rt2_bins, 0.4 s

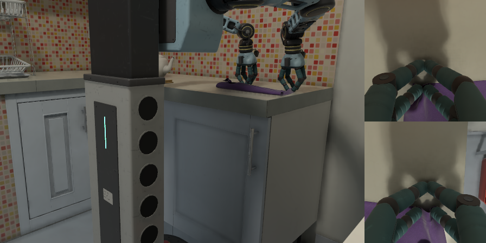R 622 -97 652, 17 0 -99, 0 -100 0, 0, tips 19 -3 132, 19 8 133, -19 15 130, -19 -12 130. L 625 120 654, 18 0 -98, 0 -100 0, 0, tips 19 5 133, 19 -8 134, -19 -11 133, -19 5 133. Base. Camera -546 -672 784, 68 70 -22, 72 -69 1

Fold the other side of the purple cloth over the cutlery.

0 128 128 128 128 128 128 255 128 143 115 128 106 105 128 105 110 128 151 110 128 128 128 128 128 128 255 128 106 110 128 159 98 128 157 101 128 96 99 128 128 128
